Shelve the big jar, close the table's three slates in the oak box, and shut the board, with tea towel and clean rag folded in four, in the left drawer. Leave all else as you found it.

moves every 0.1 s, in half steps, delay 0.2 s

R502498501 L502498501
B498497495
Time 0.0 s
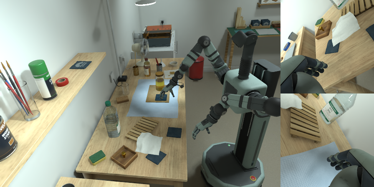C532 R533730594501600500401501483080t513490603i518589604m503590605r489590602e604631616 L569725482499600500599501516080t513510603i518411604m503411605r489410602e640652444

B493488482
B485476465
B478466450
B473460440
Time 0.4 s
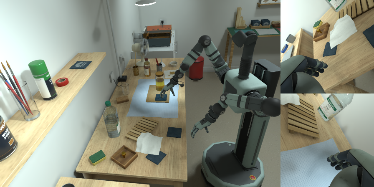C532 R536730604501600501401501488080t513490603i518589604m503590605r489590602e610631625 L567725491500600501599500511080t513510603i518411604m503411605r489410602e636652451

B471457435
B472457435
B474462440
B479469451
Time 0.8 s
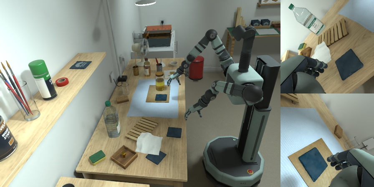C532 R559730650501600499400501507080t513490603i518589604m503590605r489590602e633631654 L567724534499600500600501492080t513510603i518411604m503411605r489410602e626652479

B486478466
B493489483
hold
hold
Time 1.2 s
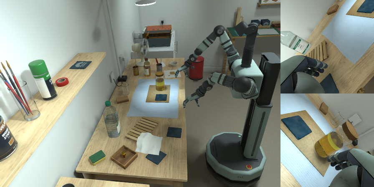C532 R575730673500600499402501518080t513490603i518589604m503590605r489590602e649631668 L570724556499600500598501481080t513510603i518411604m503411605r489410602e623652495

hold
hold
hold
hold
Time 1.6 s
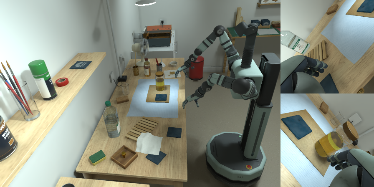C532 R574730671501600500402501518080t513490603i518589604m503590605r489590602e649631668 L569725554500600500598500481080t513510603i518411604m503411605r489410602e623652494

hold
hold
R500492500501498507500
R501484503500496513500
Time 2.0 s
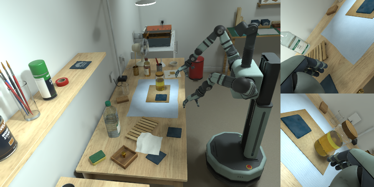C532 R574730672501600500402501518080t513490603i518589604m503590605r489590602e649631668 L570725555500600500598501481080t513510603i518411604m503411605r489410602e623652494

R500474504501494521500
R497468505502494528500
R496468505501492531500
R496468505501492531500
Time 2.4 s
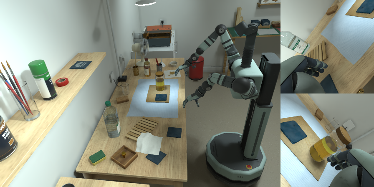C532 R573725672486599501402486514080t513490603i518589604m503590605r489590602e654630671 L570725555499600500598501481080t513510603i518411604m503411605r489410602e623652494

R496468505501492529500
R496468505501492529500
R496468505501492529500
R496468505501492529500
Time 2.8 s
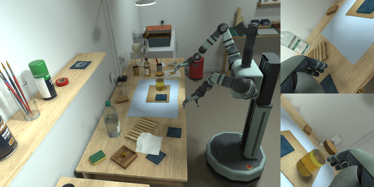C532 R570718673464593500407464508080t513490603i518589604m503590605r489590602e660631679 L570725555500600500598501481080t513510603i518411604m503411605r489410602e623652494

R496468505501492529500
R496470505501492529500
R494470504502490532500
R494470504502490532500
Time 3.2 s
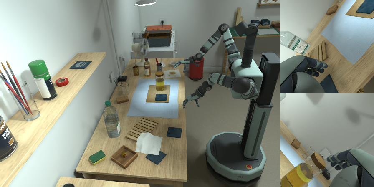C532 R568711674444583498417444503080t513490603i518589604m503590605r489590602e665636689 L570725555500600500598501481080t513510603i518411604m503411605r489410602e623652494

R496470505501492529500
R496470505501492529500
R496474503501494525500
R497482501500496518500
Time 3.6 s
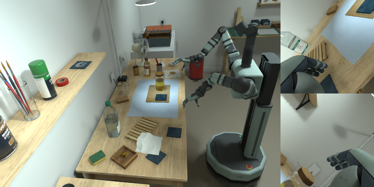C532 R566704675427568495432427497080t513490603i518589604m503590605r489590602e667646701 L570725555500600500598501481080t513510603i518411604m503411605r489410602e623652494

R498490499
R501496498501498503500
hold
hold
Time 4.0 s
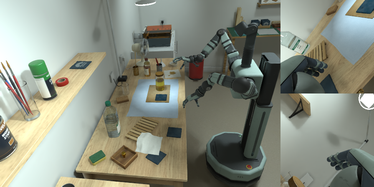C532 R565701676422562494438421495080t513490603i518589604m503590605r489590602e667651705 L570725555500600500598500481080t513510603i518411604m503411605r489410602e623652494

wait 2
R503498499
R505498498
hold
R503498499
hold
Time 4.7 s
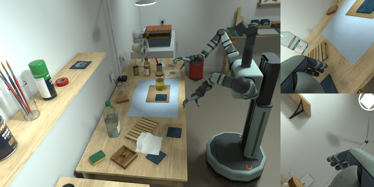C532 R566701675422562494438421495080t513490603i518589604m503590605r489590602e668651705 L570725555499600500598501481080t513510603i518411604m503411605r489410602e623652494

hold
R506498492499494502500
R509496482499486502500
R515492474498478504500
R516490468499474506500
R517492464499470506500
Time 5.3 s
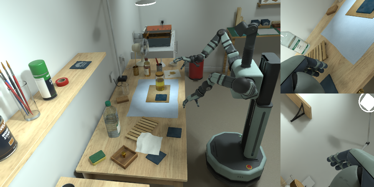C532 R567701673422561488440421491080t513490603i518589604m503590605r489590602e669652706 L570725555500600500598500481080t513510603i518411604m503411605r489410602e623652494

R518492462498468504500
R517492464498470504500
R516490463497470505500
R516490461497470505500
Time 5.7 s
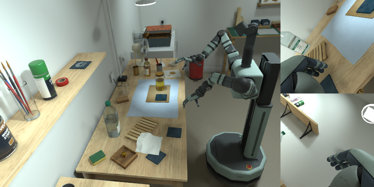C532 R570699664424558470446418479080t513490603i518589604m503590605r489590602e669654708 L570725555499600500598501481080t513510603i518411604m503411605r489410602e623652494

R516492463497470505500
R514492471498476504500
R510494478499482502500
hold
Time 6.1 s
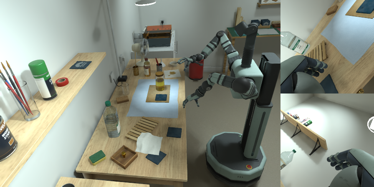C532 R573697656430554453455416470080t513490603i518589604m503590605r489590602e667657709 L570725555499600500598501481080t513510603i518411604m503411605r489410602e623652494

hold
R503500499
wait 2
Rt500497499i500504498m500501499
Rt500490495i500511494m500507496r500504498
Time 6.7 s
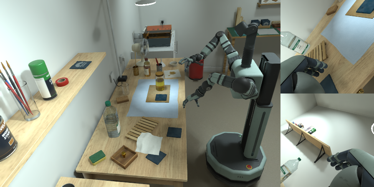C532 R574697654433553449457416468080t513490603i518589604m503590605r489590602e667657709 L570725555499600500598501481080t513510603i518411604m503411605r489410602e623652494

Rt500484490i500517489m500515491r500512494
Rt499483488i500518487m500516489r500514491
Rt499488490i500514490r500514490
Ri500509492m500509493
Rt499497497i500504496r500508493
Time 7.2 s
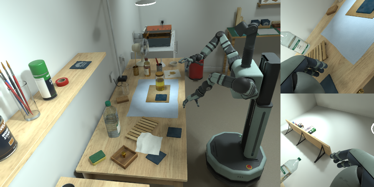C532 R574697654433553449457416468080t512473593i518605596m503604596r489601596e667657709 L570725555499600500598501481080t513510603i518411604m503411605r489410602e623652494

Rt501499499i500501498r500505496
R502500501499500502500t501499499
R499504506494502499500
R495510511487504496500
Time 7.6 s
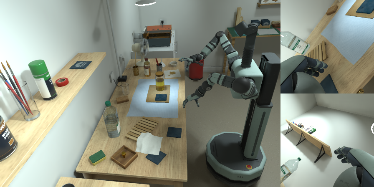C532 R574697654433553449457415468080t512469589i518610590m503610591r489611588e667657709 L570725555499600500598501481080t513510603i518411604m503411605r489410602e623652494

R490518517481506493500
R486524524476508491500
R484526528471508491500
R487526527471508491500
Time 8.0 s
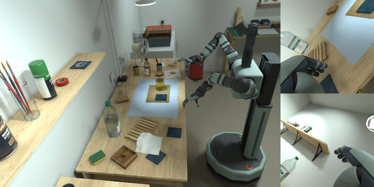C532 R572700657433550446453414479080t513469589i518610590m503611591r489611588e664663711 L570725555499600500598501481080t513510603i518411604m503411605r489410602e623652494

R487528527472510489500
R485526526471510491500
R485526526473508491500
R485526526473508491500
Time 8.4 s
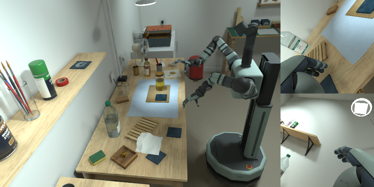C532 R568706663432543440446416501080t513469589i518610590m503611591r489611588e661671714 L570725555499600500598501481080t513510603i518411604m503411605r489410602e623652494

R485526526471510491500
R485526526472510489500
R485526526474508490500
R486526524474508490500
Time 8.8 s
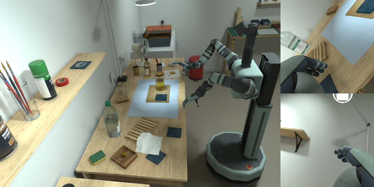C532 R565712669431534436441423523080t513469589i518610590m503611591r489611588e658678715 L570725555499600500598501481080t513510603i518411604m503411605r489410602e623652494

R486526524471510491500
R486526524471510491500
R485526526472510489500
R485526526474508490500
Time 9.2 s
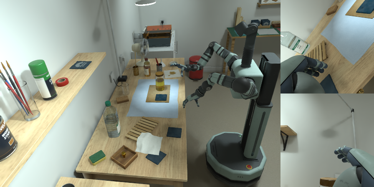C532 R561718675429526435437434542080t513469589i518610590m503611591r489611588e655684715 L570725555499600500598501481080t513510603i518411604m503411605r489410602e623652494

R486526524473508491500
R486526524471510491500
R485526526472510489500
R485526526474510490500
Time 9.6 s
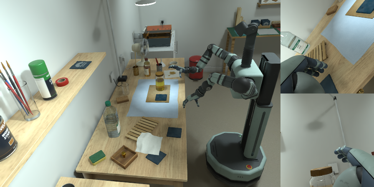C532 R558723681426517435436450559080t513469589i518610590m503611591r489611588e652688714 L570725555499600500598501481080t513510603i518411604m503411605r489410602e623652494

R486526524474510490500
R486526524471508491500
R485526526471508491500
R485526526472510489500
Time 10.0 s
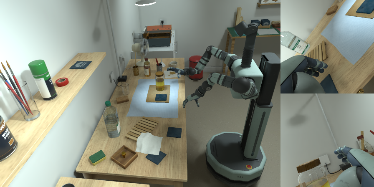C532 R554729687423510437438468572080t513469589i518610590m503611591r489611588e650692714 L570725555499600500598501481080t513510603i518411604m503411605r489410602e623652494

R486526524472510489500
R487524523474510490500
R490520520479508492500
R493514514485506495500
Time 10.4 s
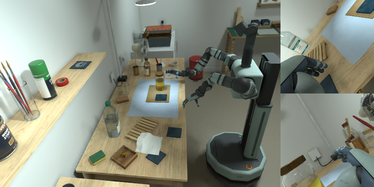C532 R550735693419502441441490580080t513469589i518610590m503611591r489611588e648694713 L570725555499600500598501481080t513510603i518411604m503411605r489410602e623652494

hold
R500500500498500499500
hold
hold
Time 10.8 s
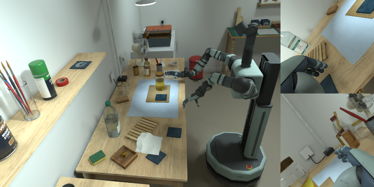C532 R549738696417500444444500583080t513469589i518610590m503611591r489611588e648695713 L570725555499600500598501481080t513510603i518411604m503411605r489410602e623652494

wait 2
R495498493
R484498488
R472500480
R465498476
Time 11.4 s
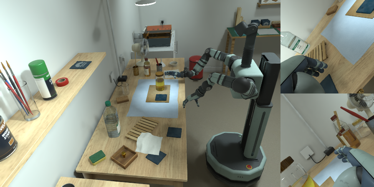C532 R547738694417500444444500583080t513469589i518610590m503611591r489611588e646695712 L570725555499600500598501481080t513510603i518411604m503411605r489410602e623652494

R461498475
R461498475
R462498473
R462498473
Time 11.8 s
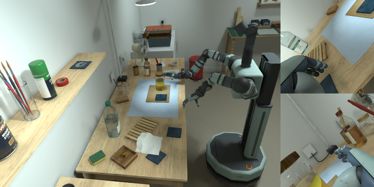C532 R538738689417500444444499583080t513469589i518610590m503611591r489611588e639696708 L570725555500600500598500481080t513510603i518411604m503411605r489410602e623652494

R462496473
R461498475501500498500
R461498475
R463498476
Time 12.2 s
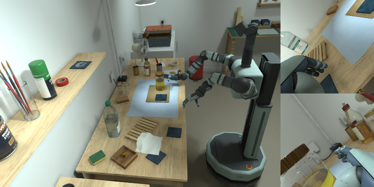C532 R529738684417500444444500583080t513469589i518610590m503611591r489611588e632697703 L570725555499600500598501481080t513510603i518411604m503411605r489410602e623652494

R472498480
R480498486
R491498491
hold
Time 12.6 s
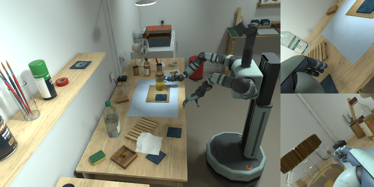C532 R522738679417501444444500583080t513469589i518610590m503611591r489611588e628698698 L570725555500600500598501481080t513510603i518411604m503411605r489410602e623652494

hold
hold
hold
Ri500498502m500498502r500498502
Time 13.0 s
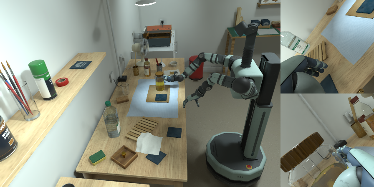C532 R522738679417500444444500583080t513469589i518610590m503611591r489611588e627698698 L570725555499600500598501481080t513510603i518411604m503411605r489410602e623652494

Ri500494505m500495505r500494505
Ri500491507m500491507r500491507
Ri500489508m500489508r500489508
Ri500489507m500488507r500489507
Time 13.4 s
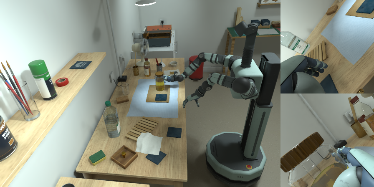C532 R522738679417500444444500583080t513469589i518605594m503606595r489606592e627698698 L570725555499600500598501481080t513510603i518411604m503411605r489410602e623652494

Ri500489507m500488507r500489507
Ri500489506m500488505r500488505
Ri500488505m500489504r500488503
Ri500499500m500489501r500488502
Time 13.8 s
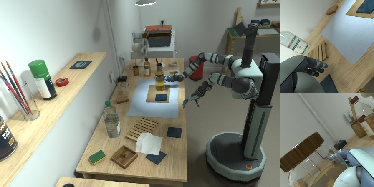C532 R522738679417500444444500583080t512468589i518593602m503592604r489593601e627698698 L570725555500600500598501481080t513510603i518411604m503411605r489410602e623652494

Rm500490501r500490501
Ri500502499m500490500r500490500
Rt500505503i500497501m500499500r500499500
Rt500515510i500487504m500495500r500497501
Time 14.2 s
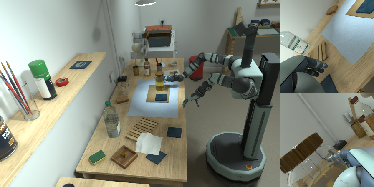C532 R522738679417500444444500583080t512468589i518592603m503582605r489583602e627698698 L570725555500600500598500481080t513510603i518411604m503411605r489410602e623652494

Rt500527515i499479505m500490500
Rt500530513i499478503m500487499r501492501
Rt501526508i499474502m500479497r501491501
Rt502530505i499473500m500478496
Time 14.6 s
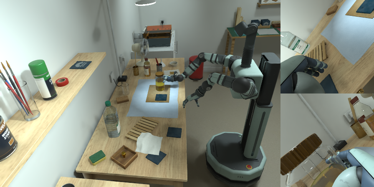C532 R522738679417500444444499583080t512484600i518583605m503580606r489582603e627698698 L570725555499600500598501481080t513510603i518411604m503411605r489410602e623652494

Rt502529504m500478497r500491500
hold
hold
hold
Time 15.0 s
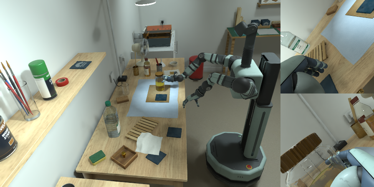C532 R522738679417500444444499583079t513489602i518582605m503580606r489582602e627699698 L570725555500600500598500481080t513510603i518411604m503411605r489410602e623652494

Rt499525503m501477497r500489501
hold
hold
hold
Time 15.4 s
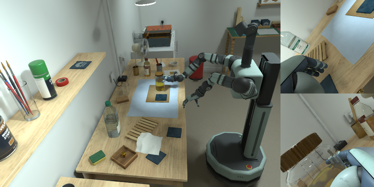C532 R522738679417500444444499583080t513488602i517583605m503581606r489582602e627699698 L570725555499600500598501481080t513510603i518411604m503411605r489410602e623652494

hold
hold
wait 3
R503492499
R503484499
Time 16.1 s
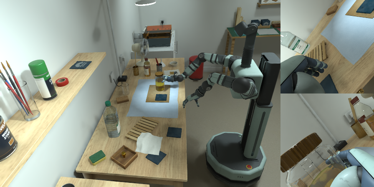C532 R522738679417500444444499583080t513488602i517583605m503581606r489582602e627699698 L570725555500600500598500481080t513510603i518411604m503411605r489410602e623652494

R503474499
R503464499497500501500
R503462499
R503462499498500499500
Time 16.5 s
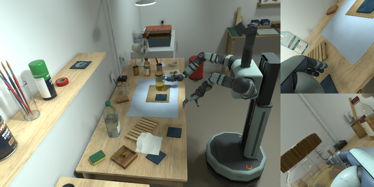C532 R522736679417501444444500583080t513488602i517583605m502580606r488582602e628696699 L569725555500600500598500481080t513510603i518411604m503411605r489410602e623652494

R503462499t498526503i501473501m501476497r502489501
R503464499
R503468499
R503468499
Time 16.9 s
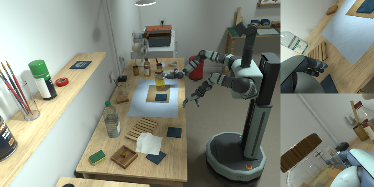C532 R522729679417500444444501583080t513488602i517583605m502580606r489582603e630691700 L570725555500600500598500481080t513510603i518411604m503411605r489410602e623652494

R503472499
R504478500
hold
R503492499
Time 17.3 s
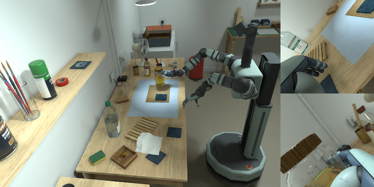C532 R522724679417500444444501583080t512488602i517583605m502581606r489582603e631688701 L570725555500600500598500481080t513510603i518411604m503411605r489410602e623652494

hold
hold
R504494497
hold
